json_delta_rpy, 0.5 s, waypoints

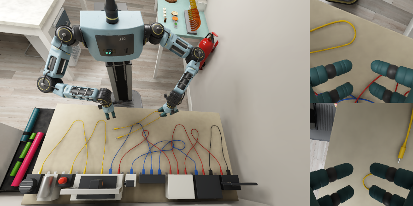R 375 -98 81, 0 0 -100, 99 13 0, 20, tips 19 -18 109, 19 18 109, -19 18 109, -19 -18 109. L 451 277 101, 0 0 -100, -13 99 0, 22, tips 19 19 109, 19 -19 109, -19 -19 109, -19 19 109. Base. Camera 784 2 984, -42 21 -88, 21 97 13

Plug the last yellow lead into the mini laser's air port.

{"right": {"position": {"x": 0.4, "y": 0.4, "z": -0.2}, "thumb": {"thumb_x": 0.0, "thumb_y": 0.3, "thumb_z": 0.0}, "index": {"index_x": 0.0, "index_y": 0.6, "index_z": -0.2}, "middle": {"middle_x": 0.0, "middle_y": -0.1, "middle_z": 0.1}, "ring": {"ring_x": 0.0, "ring_y": -0.1, "ring_z": 0.6}}, "left": {"position": {"x": 0.4, "y": 0.4, "z": -0.3}, "thumb": {"thumb_x": 0.0, "thumb_y": -0.7, "thumb_z": 0.1}, "index": {"index_x": 0.0, "index_y": 0.5, "index_z": -0.3}, "middle": {"middle_x": 0.0, "middle_y": 0.3, "middle_z": 0.3}, "ring": {"ring_x": 0.0, "ring_y": -0.5, "ring_z": -0.1}}, "base": {"forward": 110.7, "left": 36.5, "turn_left": 0.1}}
